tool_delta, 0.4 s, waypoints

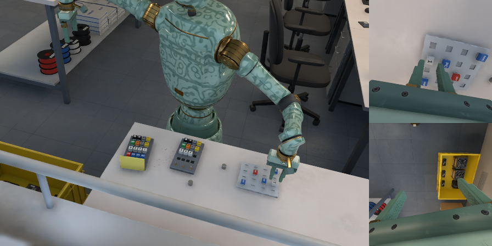R -474 763 1492, 0 100 0, -5 0 -100, 110. L 430 1021 900, -3 100 1, -96 -3 28, 27. Base. Camera 1817, 4 65 76, 100 -7 0

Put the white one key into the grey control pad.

R500500500 L500498529500500500500 B500500500
